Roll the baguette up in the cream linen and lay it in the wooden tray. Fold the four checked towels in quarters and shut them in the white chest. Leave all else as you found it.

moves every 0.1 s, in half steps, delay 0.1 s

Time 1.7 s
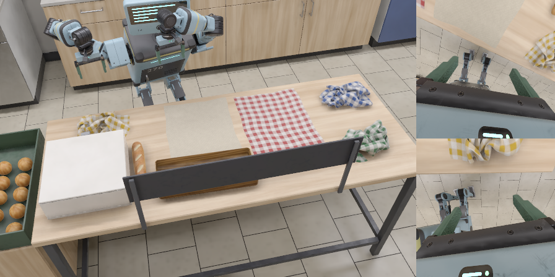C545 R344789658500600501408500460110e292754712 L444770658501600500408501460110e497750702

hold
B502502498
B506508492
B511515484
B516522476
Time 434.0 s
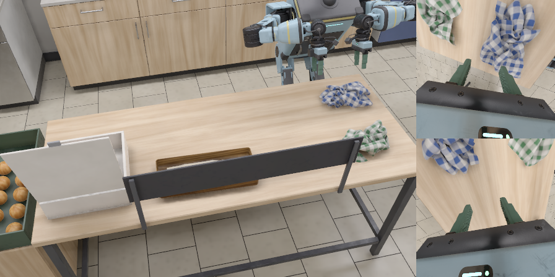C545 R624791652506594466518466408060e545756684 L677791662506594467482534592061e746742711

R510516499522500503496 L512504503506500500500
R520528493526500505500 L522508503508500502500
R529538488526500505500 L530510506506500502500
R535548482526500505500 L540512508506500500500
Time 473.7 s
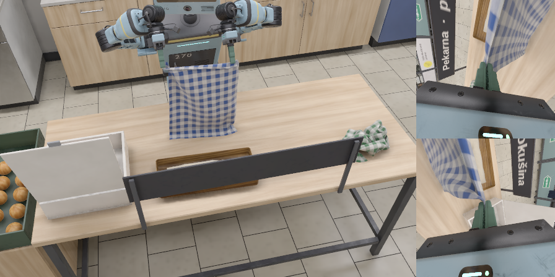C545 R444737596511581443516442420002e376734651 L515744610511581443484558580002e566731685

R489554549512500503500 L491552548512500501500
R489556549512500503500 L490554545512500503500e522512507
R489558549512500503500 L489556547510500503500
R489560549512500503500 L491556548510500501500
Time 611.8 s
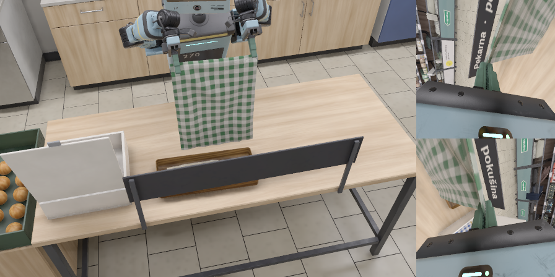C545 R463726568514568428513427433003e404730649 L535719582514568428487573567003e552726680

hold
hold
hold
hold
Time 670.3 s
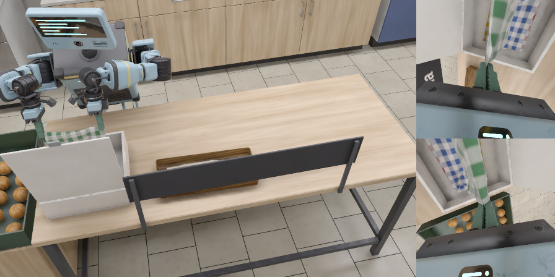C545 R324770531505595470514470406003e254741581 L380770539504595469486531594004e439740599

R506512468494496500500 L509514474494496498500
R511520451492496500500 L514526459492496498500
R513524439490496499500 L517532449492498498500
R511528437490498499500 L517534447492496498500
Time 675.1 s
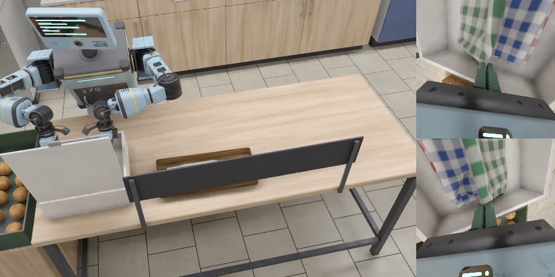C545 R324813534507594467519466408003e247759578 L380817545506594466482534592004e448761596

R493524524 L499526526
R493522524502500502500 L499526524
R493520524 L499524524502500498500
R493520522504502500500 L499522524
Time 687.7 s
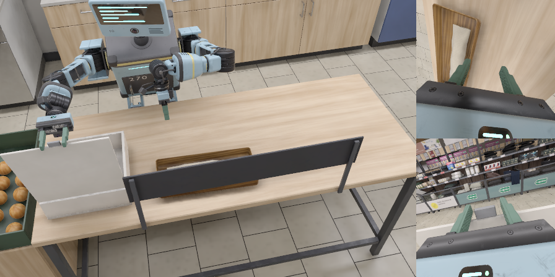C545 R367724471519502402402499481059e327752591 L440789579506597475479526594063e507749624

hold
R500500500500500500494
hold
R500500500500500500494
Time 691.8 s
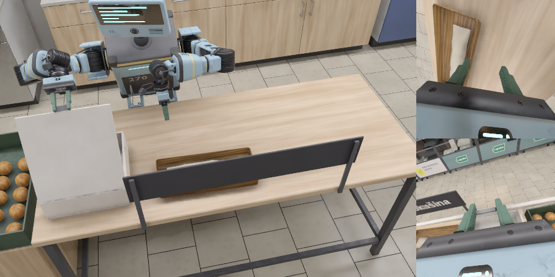C545 R356734528517543411402499481040e289751612 L440790578506597475479526594063e508749624

R491520552514500501500
R491522552514500501500
R491524550512500501500e481500521
R491528554514500501500
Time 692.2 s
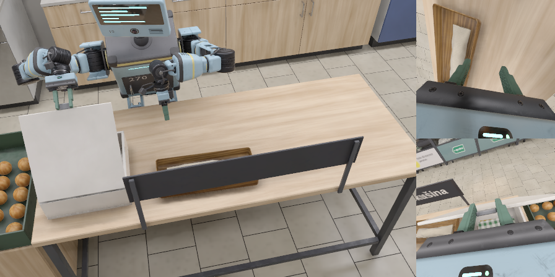C545 R354740538516550415402499481040e285752616 L440790578506597475479526594063e508749624

R491532554514500501500
R491528548514500501500
R494520540512500501500
R497508526508500500500
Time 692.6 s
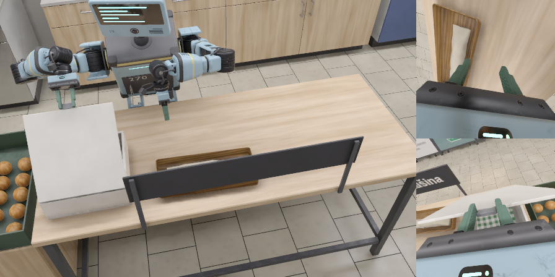C545 R351748548515558420402499481040e281754620 L440790578506597475479526594063e508749624

hold
R499494510
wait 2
R499498512504500498500
R499504516506500500500
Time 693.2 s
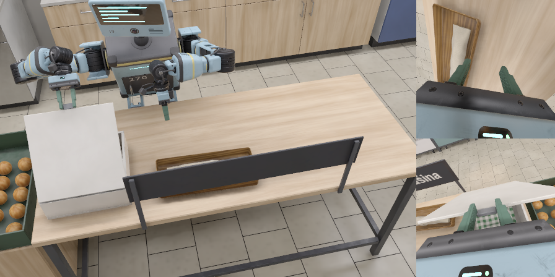C545 R351749549515560421402499481040e281754620 L440790578506597475479526594063e508749624

R497512518506498500500
R497520520506500500500
R497526524508500498500
R497530526512500501500
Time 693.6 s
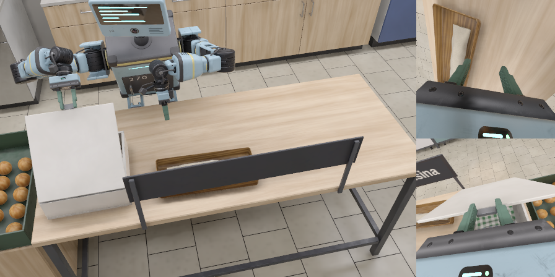C545 R351752552514562423402499481040e280755621 L440790578506597475479526594063e507749624

R494532530512500501500
R494536532512500501500
R494538534512500501500
R494540534514500501500
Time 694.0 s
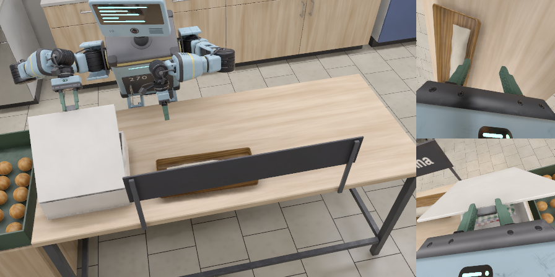C545 R349759558513567427402499481040e277758624 L440790578506597475479526594063e508749624

R494540532514500501500
R494542532514500501500
R494544532516500501500
R494544532518500501500e491504514
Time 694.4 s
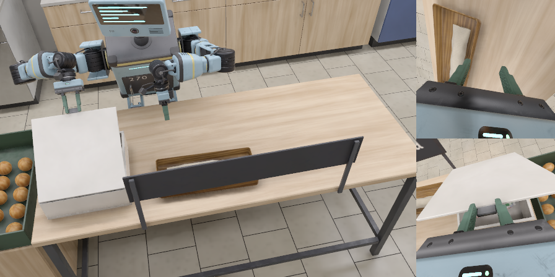C545 R348767563513572432402499481040e275761626 L440790578506597475479526594063e508749624

R496544530516500501500
R496544530516500501500
R496546530518500501500
R496546528518500503500
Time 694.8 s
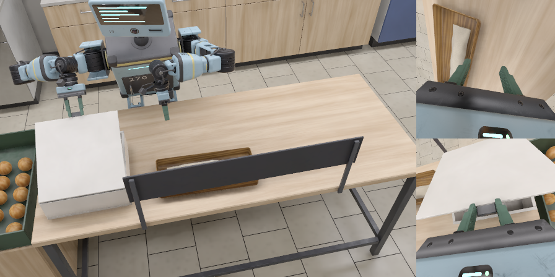C545 R347778569511580440402499481040e273762629 L440790578506597475479526594063e508749624

R497546526516500503500
R497548526518500501500
R497546524518500501500
R497544522516500501500
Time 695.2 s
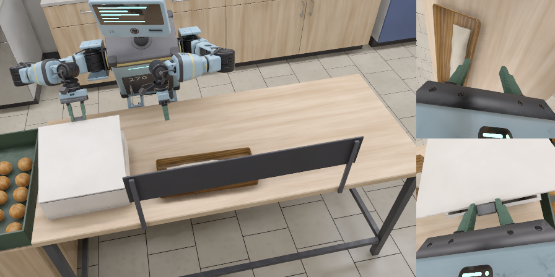C545 R346788572509585449402499481040e272765630 L440790578506597475479526594063e508749624

R497542520516500501500
R497542520518500501500
R497540518516500501500
R497538516514500501500
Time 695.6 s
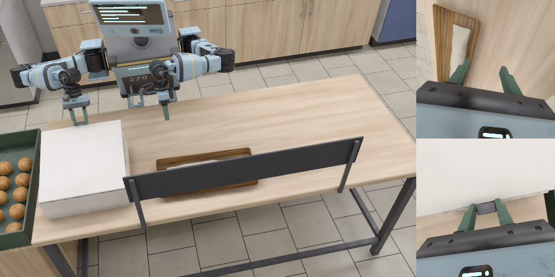C545 R346797575508590457402499481040e272767630 L440790578506597475479526594063e508749624

R497532514512500501500
R497526512512500501500
R499514512510500499500
R499506510
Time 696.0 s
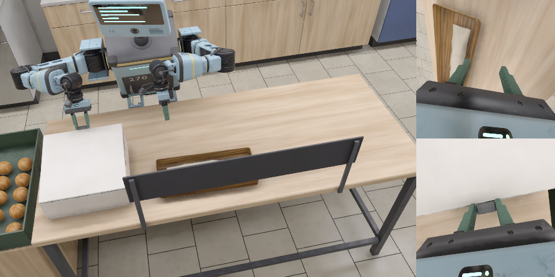C545 R345804576507592461402499481040e272768630 L440790578506597475479526594063e508749624

hold
hold
R500510508508500500500
R500516508510500501500
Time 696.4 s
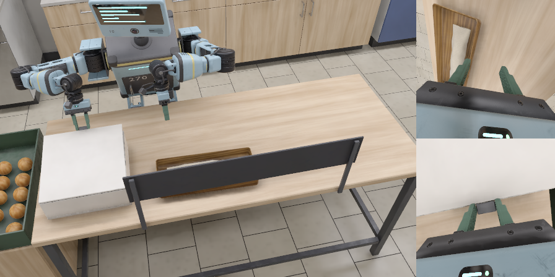C545 R345804576507592463402499481040e272768630 L440790578506597475479526594063e507749624

R500524506512500501500
R500528504
R500528504510500499500
R500526504510500499500e502498496
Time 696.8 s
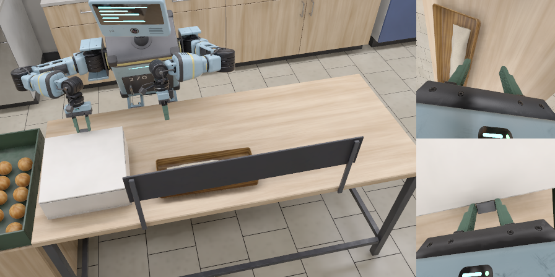C545 R345809577506594467402499480040e273769629 L440789579506597475479526594063e507749624

R500524504510500501500
R500522502510502499500
R500522502510500499500
R500518502
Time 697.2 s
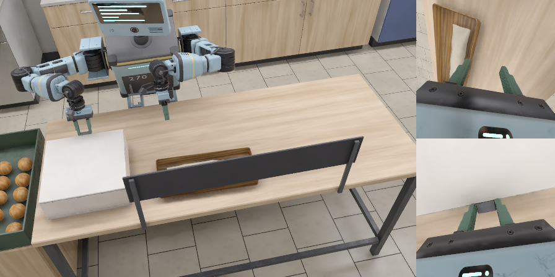C545 R345813577505596471402499480040e273769628 L440790579506597475479526594063e508748624

R500518502506500498500
R500520502
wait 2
R500512502508500498490
R500504502
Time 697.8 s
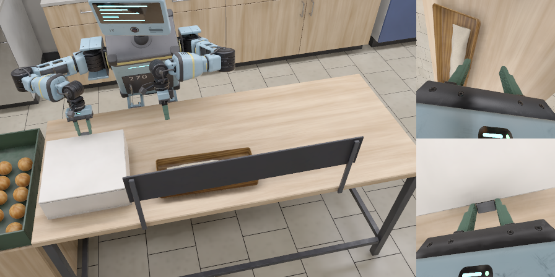C545 R345814577505596472402499480040e273770627 L440789579506597475479526594063e508748624

R500502502
R500502502504500498510
R500502502502500498504
R498502502502502498518
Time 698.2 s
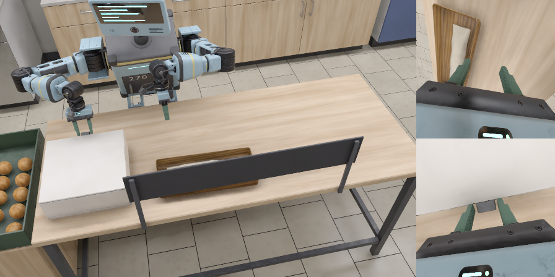C545 R345814577505596474402499480050e274769627 L440789579506597475479526594063e508748624

hold
hold
hold
R500500500500498500504
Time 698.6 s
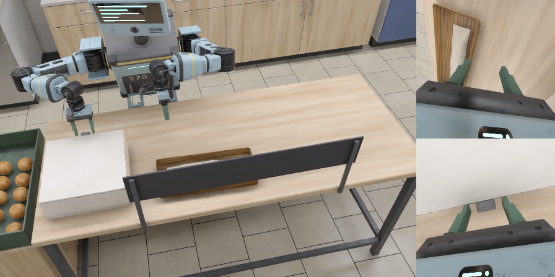C545 R345814578505597474402500481066e273770627 L440789579506597475479526594063e508748624

R500496502
R500488506500500500505
R499478510
R497472510500500500505
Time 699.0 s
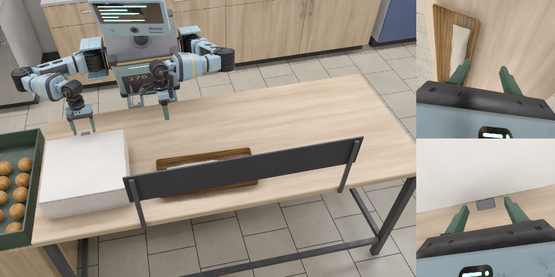C545 R345812578505597474402500481075e273769627 L440789578506597475479526594063e508748624

R498468508
R500466508500500500505 L500500500500500500509
R500462502498500500500
R498456498494500500505 L500500500500500500516
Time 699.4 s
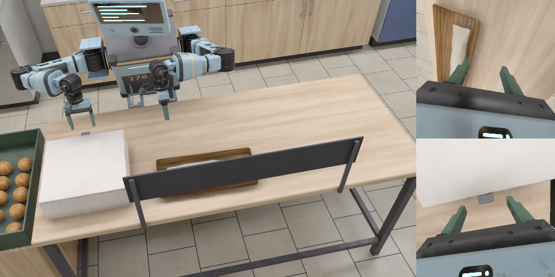C545 R345806580505596474402500481085e273768628 L440789579506597475479526594065e508748624

R498448498492500498500
R496444498492500498505 L500500500500500500510
R496444496492500498500e502480504
R498450496492500500505 L500500500500500500509
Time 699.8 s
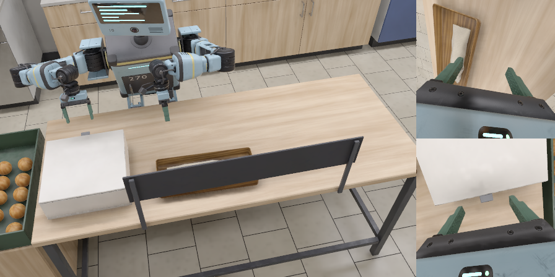C545 R344794580506595469402500481095e273765628 L440789579506597475479526594091e508748624

R498460496492500500500
R498474498492500498500
R498488498
hold
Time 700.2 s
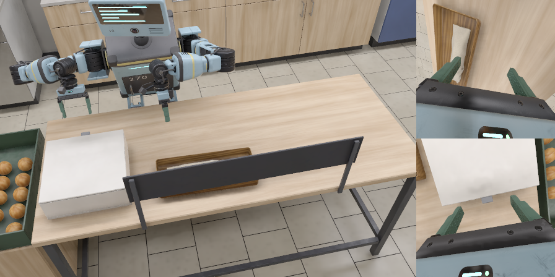C545 R344785579507593463402500481100e273763629 L440789579506597475479526594100e508749624

hold
hold
hold
hold
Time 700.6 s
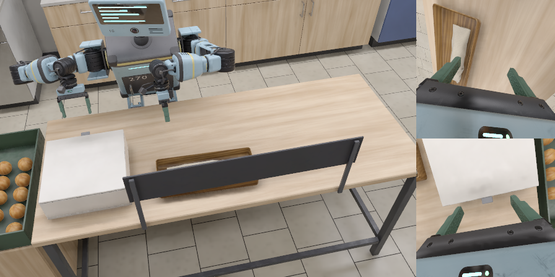C545 R344785579507593463402500481100e273763629 L440789579506597475479526594100e508749624

hold
hold
hold
hold
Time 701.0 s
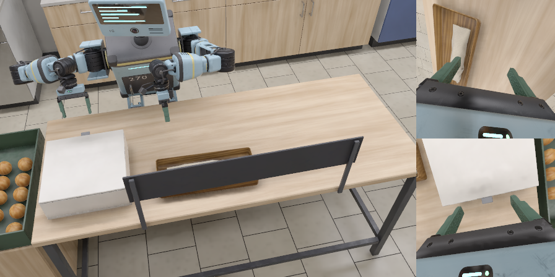C545 R344785579507593463402500481100e273763629 L440789579506597475479526594100e507749624

done
